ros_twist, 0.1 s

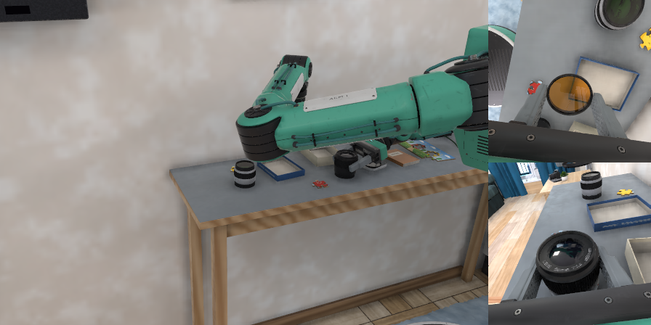R 490 13 43, 26 91 -31, 96 -27 1, 69. L 574 169 131, -1 1 -100, 98 -19 -1, 59. Base. Camera -225 1115 619, 66 -63 -41, -69 -73 1

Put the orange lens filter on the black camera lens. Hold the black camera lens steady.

right_twist: {linear: {x: 0.000, y: 0.000, z: 0.000}, angular: {x: 0.00, y: 0.00, z: 0.00}}
right_gripper: {position: 0.063}
left_twist: {linear: {x: -0.103, y: -0.202, z: 0.001}, angular: {x: 0.00, y: 0.00, z: 0.00}}
left_gripper: {position: 0.051}
cmd_vel: {linear: {x: 0.000, y: 0.000}, angular: {z: 0.00}}
